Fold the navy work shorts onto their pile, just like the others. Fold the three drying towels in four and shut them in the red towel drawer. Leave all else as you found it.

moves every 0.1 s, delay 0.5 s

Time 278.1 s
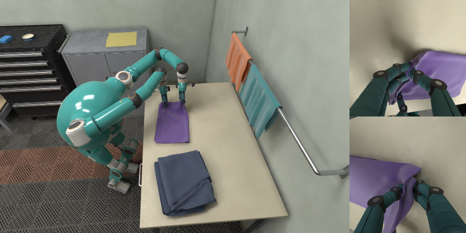C548 R486745496510594467492533594001t500488647i512507648m488505648e447692448 L515732492502599484508484402000t500508645i512497646m488497646e476685564

R498478475512501499500 L501491479508500499500
R498479473513501499500 L500491477509500498500
R499481472513501499500 L499492474509501498500
R499484471513500499500 L500493473509501498500e515490464
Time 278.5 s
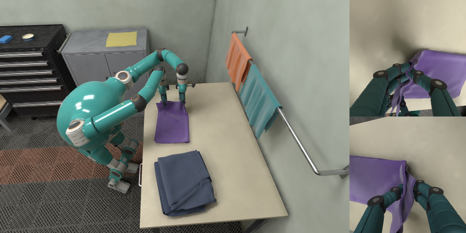C548 R486736489512597478493523597001t500488647i512507648m488505648e456683431 L516728486503600492507492401000t500508645i512497646m488497646e482684557

R499490471514500499500e504504445 L501496472510501498500e513486460
R499496470514501499500 L501498470510501498500e510482457
R499498469515501498500 L501500468511500498500e507480454
R499499468516501498500e495525444 L501500467511500498500e504480452
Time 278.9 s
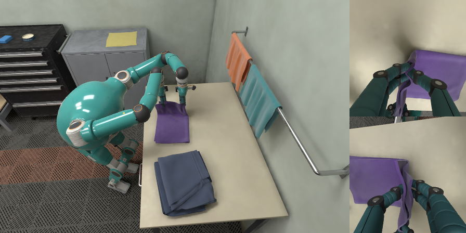C548 R485727478514599496495505600001t500488647i512507648m488505648e462680408 L516725477505600504507504400000t500508645i512497646m488497646e490683543

R499500468515501499500e491529447 L501501467510501498500e500480451
R500501469515501499500 L501502467510501498500e496480451
R501505470514501498500 L500506468509501498500e493482451
R501509471513501498500 L500510469508501498500e492488452
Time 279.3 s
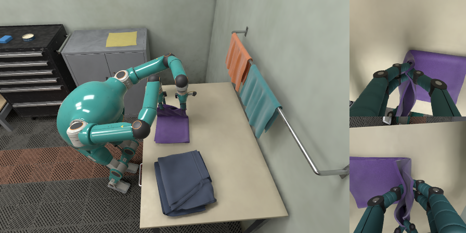C548 R485724466517597517495483598001t500488646i512507648m488505648e463684384 L517724464508598520506519402000t500508645i512497646m488497646e495676525

R501513472512500499500 L501514471508501498500e493498454
R501515473512500499500 L501516472508500498500e492503454
R501518474512501499500 L501518473508500498500e490506454
R501518475512501499500 L501519474508501498500e490512456
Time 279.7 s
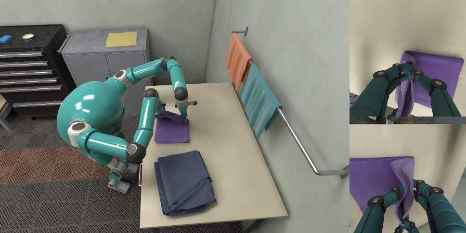C548 R485725451521589540496460591001t500489646i512508648m488506648e458696362 L517725449511593536506535407000t500507645i512497646m488497646e494668504

R501520477511500499500 L501521475507501499500
R501521479511500498500t500526486 L501522477507501499500e489520461
R501520482509501498500 L501522480506500499500e487519463
R501518484508501499500 L501520482505500498500e487519468
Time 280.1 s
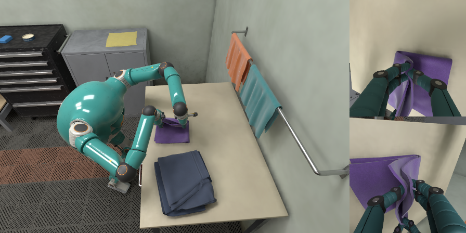C548 R485731441522582553495446584000t500489646i512508648m488506648e447708345 L518731439513588545507545411000t500507645i512497646m488497646e490668484

R501515488506500500500 L501516487503501499500e491517476
R501510492504500500500 L501511491502501499500
R500505497 L501506496
R500501499
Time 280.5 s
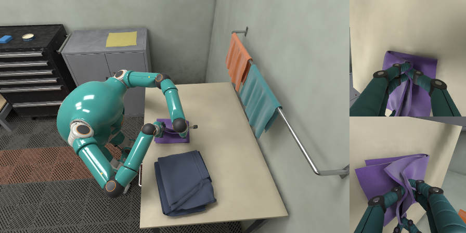C548 R486740432525571566494433574000t500491646i512507648m488505648e433719334 L518741428515582555507555417000t500507645i512497646m488497646e485676466

L500500500500500500500
L500500500
hold
hold
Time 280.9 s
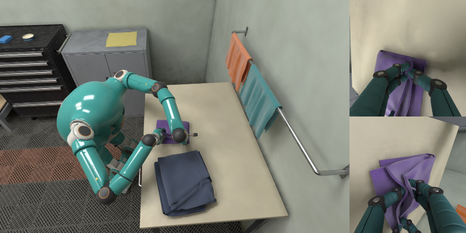C548 R486743429525567570494429570000t500491646i512507648m488505648e428724331 L519745425516580557507557418000t500507645i512497646m488497646e482682459

R500500499 L501500497
R500500497 L501500494
R500500495 L501501493
R500500495 L501501493
R500500497 L501500495
R500500498 L501500496
hold
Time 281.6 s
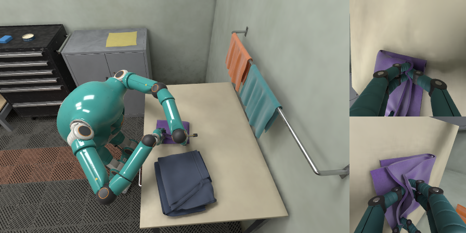C548 R486744429525568569494429571000t500491646i512507648m488505648e427723330 L519745424516580557507557418000t500507645i512497646m488497646e481683458

hold
hold
R500500499493500499500t500522488i500482490m500481490 L501500499495500500500t500481489i500514492m500513493
R500500498487500498500t500510494i500493495m500493495 L501499497490500499500t500493495i500503496m500502497
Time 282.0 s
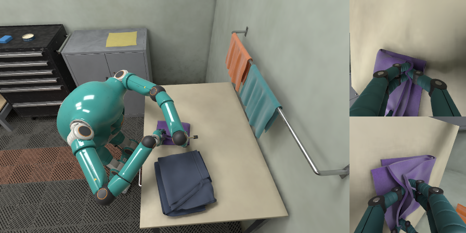C548 R486744427525568569494429571000t500491646i512507648m488505648e426723330 L519745422516580558507557418000t500507645i512497646m488497646e479685455

R500499498484500498500t500497499i500505498m500507498 L501498498488500499500t500506500i500491500m500490500
R500499498483500499500t500492500i500509499m500511499 L500499498489500499500t500511501i500487501m500487501
R500499498483500499500t500491500i500510499m500511499 L500499497488500499500t500512502i500487502m500487502
R500498497483500499500t500493500i500507500m500508500 L500498497488500499500t500507501i500492501m500492501
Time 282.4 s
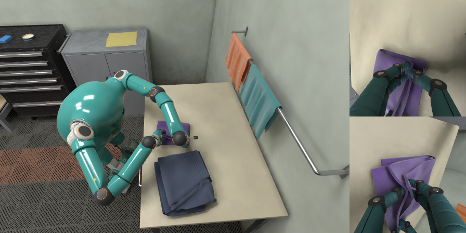C548 R486744426525570567494432573000t500491646i512507648m488505648e427722330 L519745421516582556507555417000t500507645i512497646m488497646e480684456

R500497498483500499500t500497500i500503500m500503500 L500497498488500500500t500502500i500497500m500497500
R501497500484500498500t500500501 L500498499488500500500
R500498501484500498500t500502500i500499500m500499500 L500498500488500499500m500501500
R500497500484500499500t500506498i500496499m500496499 L500497500489499499500
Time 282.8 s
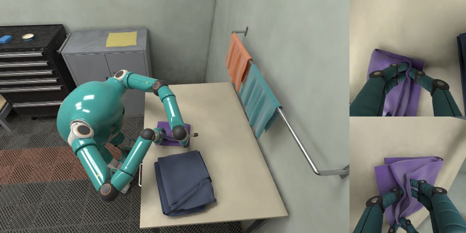C548 R486744425527582551493449586011t500485645i512513646m488513646e435715334 L519745420518589543507542410010t500514645i512488646m488487646e485678465

R501498496490500500500t500508497i500494499m500494499 L500498498493499500500
R501499491t500506498i500496499 L501499495
R500500487t500502500m500498500 L500501492
R501500487t500499501 L500500491
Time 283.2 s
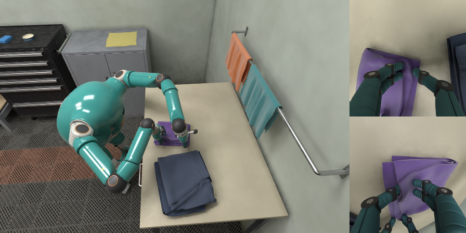C548 R486743424529591530492471595020t500481646i512518646m488518646e443707341 L519744419519595526508525404018t500518645i512483647m488482646e489673475

R501500487i500500501 L501500491
R501500487t500499501m500501501 L501500492
R501499488t500499501 L500499492
R501497489 L501497493
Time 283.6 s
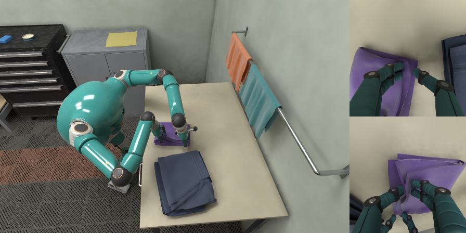C548 R486742421529594519492483598008t500488643i512514645m488513645e444705342 L520744417519596519508517402018t500518645i512483647m488483647e489673477

R501492492 L501493495
R501488494m500499500 L500488497
R500482497e499485500 L500482498
R500477499e500484500 L500477499
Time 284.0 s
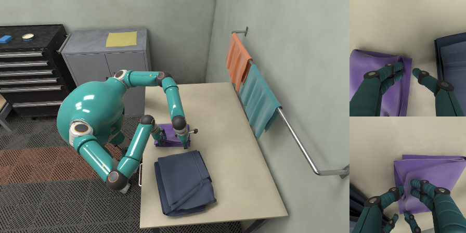C548 R487742415529594519492483598011t500486645i512514646m488514646e440705338 L520743413519596519509517402018t500518645i512483647m488483647e488674473

R500476500 L500476500
R500479500 L500479500
R500487500 L500487500
hold
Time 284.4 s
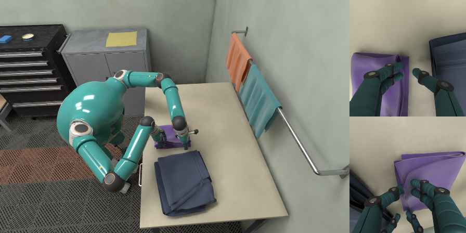C548 R487737413529594519492482598011t500486645i512514646m488514647e439701336 L520739411519596519509517402018t500518645i512483647m488483647e486673471

Rt500496500i500503500m500504500 L500500500
R501500500
Rm500503500
hold
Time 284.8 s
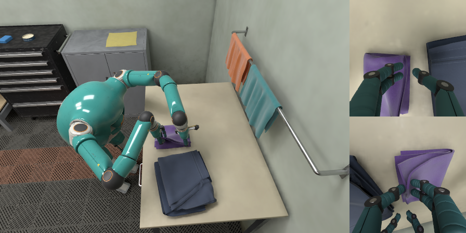C548 R487729413529594519492482598011t500486645i512514646m488513647e440697337 L520730411519596519509517402018t500518645i512483647m488483647e485669471

R501499499499500499500t500496500i500504500m500504500 L501499500t500504500i500496500m500495500
R504494497497499497500t500487500i500513500m500512500 L504494502497500498500t500513500i500487500m500487500
R509488494494497495500t500480500i500520500m500520500 L507488505493500497500t500520500i500480500m500479500
R514482491490496492500t500481500i500519500m500519500 L512480509488499495500t500518500i500482500m500481500
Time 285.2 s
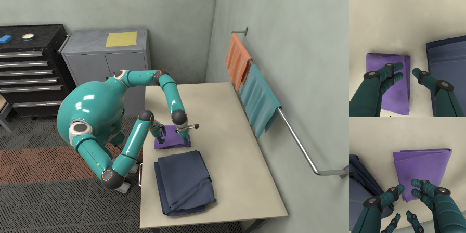C548 R487729413529594519492482598016t500483645i512516646m488516647e440697337 L520730411519596519509517402018t500518645i512483647m488483647e485669471

R518478488487495490500 L515476510486498494500i500488500m500488500
R518476487486494490500 L515475510485498494500e504482538
R519477486486494490500 L515476510485498494500
R519478486486494489500 L516477511484498494500
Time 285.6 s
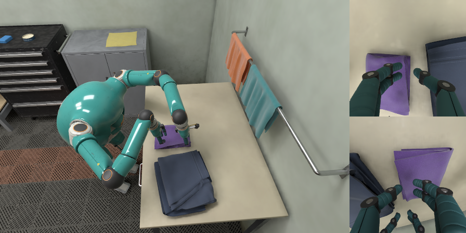C548 R489727411532593517490486598033t500474645i512524647m488524647e440695338 L521728412521597516509514401033t500526645i512475647m488476647e486667475

R519480487486494489500m500501500 L516479510484499494500
R518482487486494489500 L516481510485499493500
R518484487486494489500 L515483510485498493500
R518487487486494489500 L515486510485498494500
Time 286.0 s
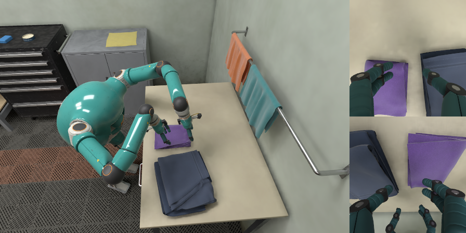C548 R496717406543590503482506598063t500459645i512539647m488539647e441688340 L527718415529596497511493401062t500540645i512461647m488461647e488660491

R518490487486494489500 L515489509485498494500
R517493487486494489500 L515492509485498494500
R517494487486494489500 L515493509485498494500
R517494487486494489500 L515494510485498494500
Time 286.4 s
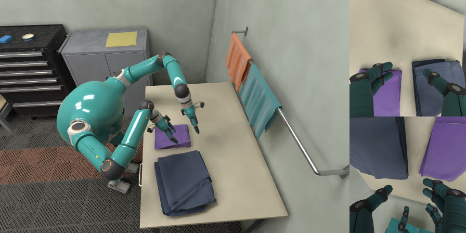C548 R506708399559580488475532591064t500459645i512539647m488540647e441684341 L535709420539588474512467406063t500541645i512460647m488460647e489659506

R517495488486494489500 L515494510484499493500
R517495488486494489500 L514494509484499493500
R517496487486494489500 L514495509485498494500
R517496486487494489500 L514495508485498494500
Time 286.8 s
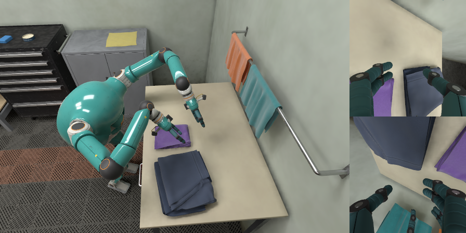C548 R513704393572566478474555580064t500459645i512539647m488540647e440683340 L542705423548576456510446417063t500541645i512460647m488460647e490661519

R517497487487494489500 L515495508485498493500
R517497487486494489500 L515496509485498493500e499514518
R517497487486493489500e491504492 L514496509484498494500e499516518
R517497487486493489500 L514497509484498494500
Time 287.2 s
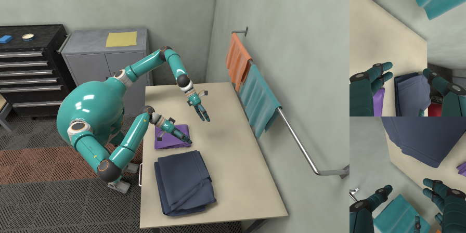C548 R521701388584548473478574564064t500459645i512539647m488540647e438684338 L548702427555560442506428431063t500541645i512460647m488460647e489666531

R516496487487494489500 L514497508485499493500
R517498487487494489500 L514498508485499493500
R517499487486494489500 L514498508485498493500
R516499487486494489500e497506496 L514498507484498493500e506547508
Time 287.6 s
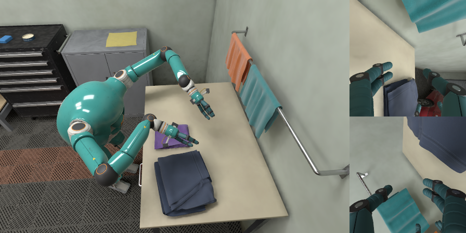C548 R528699383591531473485586548064t500459645i512539647m488540647e435687335 L554700430561542433501415447063t500541645i512460647m488460647e489672538

R516499487487494489500e494509495 L513498506484499493500e505558505
R514498489488494490500e495512495 L512500507486499494500e504568500
R512500490490495491500 L511500506488498495500e501571493
R512500491490495492500 L512500507489498495500e498571486
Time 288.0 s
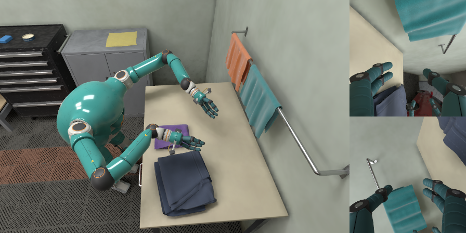C548 R535698377597511478496596528064t500459645i512539647m488540647e432690332 L559698433565521427493406467063t500541645i512460647m488460647e490685544

R512500490490495492500 L512501508488498495500e494568481
R511501490490496492500 L512503508488498495500e492561477
R509500492492497493500 L509502505490498496500e492546478
R507501495494497495500 L506502503493498497500e494530483
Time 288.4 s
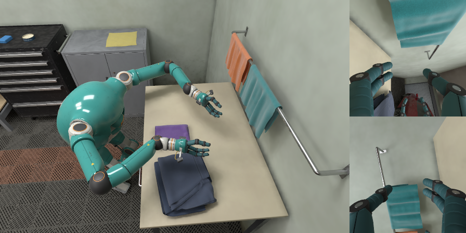C548 R542697372599493486509599510064t500459645i512539647m488540647e430695330 L564697435567500426485402487063t500541645i512460647m488460647e492711544

L503500502e497515491
Le499506496
L500501500500500500500
hold
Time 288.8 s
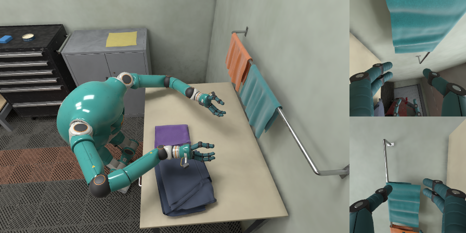C548 R547697368598479495521598495064t500459645i512539647m488540647e429699329 L569697438569482430479402504063t500541645i512460647m488460647e489734536

hold
hold
hold
L500497500500500500500
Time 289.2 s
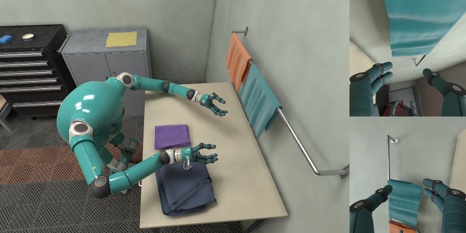C548 R548696368597476497523597493064t500459645i512539647m488540647e429700329 L570696439569479431477403506063t500541645i512460647m488460647e489737535

L500494500
L500491500
L500493500
hold
L500499500
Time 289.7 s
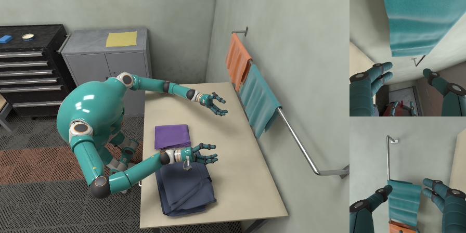C548 R548697368597477497523597493064t500459645i512539647m488540647e429700329 L570696439569479431477403506063t500541645i512460647m488460647e489737535

hold
hold
hold
L498500498500501500500
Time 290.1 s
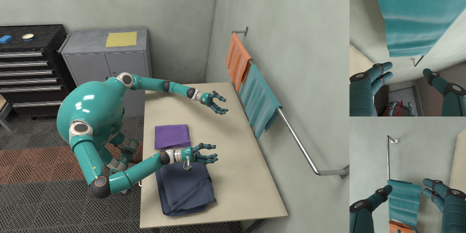C548 R548697368597477497523597493064t500459645i512539647m488540647e429700329 L570693439569479431476403506063t500541645i512460647m488460647e489735535

L495499494500503499500
L491499488501505499500
L488498483501507499500
L483497480501509498500e504494496
L479497477501511497500e503494497
L475496474501512497500e504490498
L473495474500513496500e505487499
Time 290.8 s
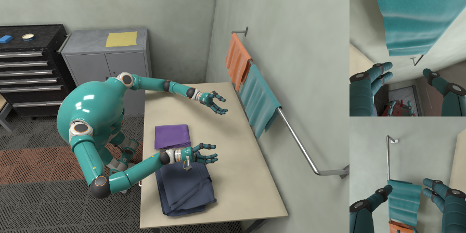C548 R548697368597477497523597493064t500459645i512539647m488540647e429700329 L568693436566479428476403507063t500541645i512460647m488460647e490734535

L471495474500514496500e506486499
L470493476499514496500e506485498
L469491478497514497500
L471490481496513497500
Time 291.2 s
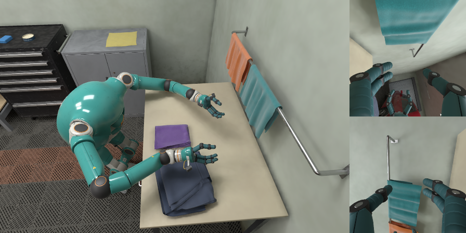C548 R548696368597477497523597493064t500459645i512539647m488540647e429699329 L560692428556477420474404509063t500541645i512460647m488460647e491731534

L474491485495511498500e505481499
L478490489494508499500e504481500
L484489492493505499500e504480500
L491490496493503500500e504479500
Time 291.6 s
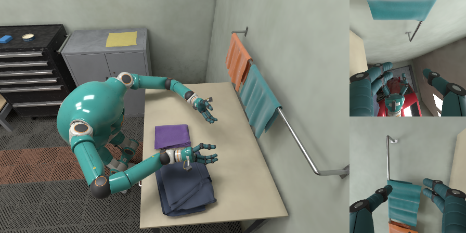C548 R548696368597477497523597493064t500459645i512539647m488540647e429700329 L546688416535473410471406517063t500541645i512460647m488460647e494725533

L497492499493500502500e503480500
L504493502493496503500e502481501
L511495505494493503500e502481500
L517499508495490504500e501481502
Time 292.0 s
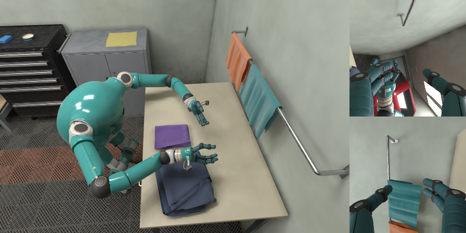C548 R548697368597477497523597493064t500459645i512539647m488540647e429700329 L537684411524465409472408528063t500541645i512460647m488460647e496717532

L522502512497487505500e500482503
L526506514499485506500e500484502
L529509517500484506500e500484501
L529512519501483506500e500485500
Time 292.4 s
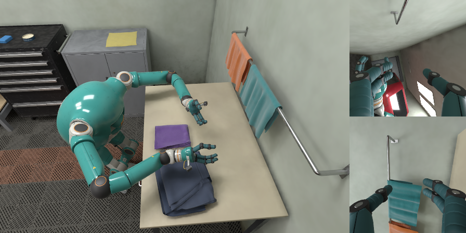C548 R548697368597476497523597493064t500459645i512539647m488540647e429700329 L537681411528457414473411536063t500541645i512460647m488460647e497709532

L529513521503482506500e499487502
L527515522504483506500e499487501
L524516522504484505500e499488501
L521516521505485505500e499490501
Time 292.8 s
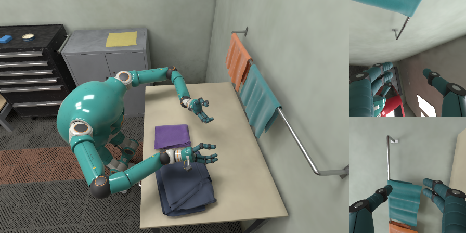C548 R548697368597477497523597493064t500459645i512539647m488540647e429700329 L547682417547456423472410534063t500541645i512460647m488460647e497702533

L519515520505486505500e499492501
L515512518505488505500e499493501
L512511516504491504500e499493501
L508509512503493503500
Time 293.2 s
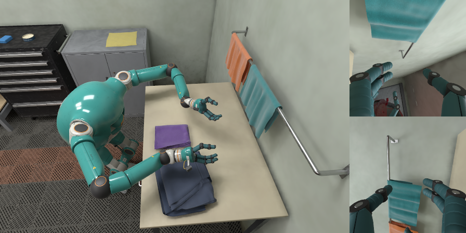C548 R548697368597477497523597493064t500459645i512539647m488540647e429700329 L561689428570465438472406522063t500541645i512460647m488460647e496696534

L505505508502495502500
L502503503
hold
hold
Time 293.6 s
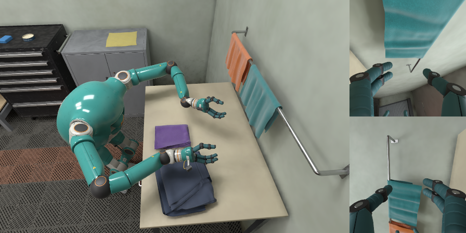C548 R548697368597477497523597493064t500459645i512539647m488540647e429700329 L568695435581473448475404511063t500541645i512460647m488460647e496693535

hold
B500499502
B502495507
B504489514
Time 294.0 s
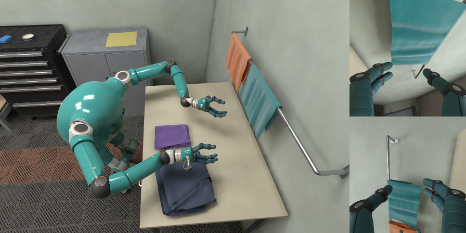C548 R548697368597477497523597493064t500459645i512539647m488540647e429700329 L570697438584476452477403507063t500541645i512460647m488460647e496693535

B507482521
B509477528
B511473533
B512470538
B514467541
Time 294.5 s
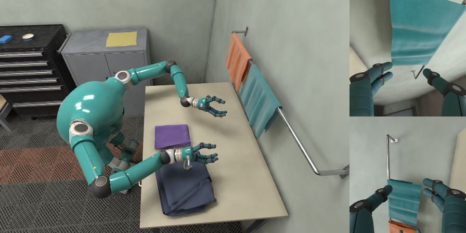C548 R549696369597476498523597493064t500459645i512539647m488540647e432700328 L570696440585476453477403507063t500541645i512460647m488460647e494693535

B514465544
B515464545
B515465544
B514467542
